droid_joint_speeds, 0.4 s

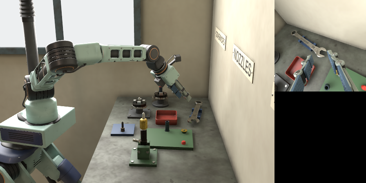R joints 47 60 90 106 115 -41 7, 594 218 165, 40 53 -75, 79 -61 0, 45. Torso joints 271. Base. Camera 820 -1170 640, -28 91 -31, 96 29 -1

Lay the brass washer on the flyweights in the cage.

[0.08, 0.52, -0.06, -0.25, 0.11, -0.30, -0.99, 0.67, 0.000, 0.000, 0.000, 0.000]
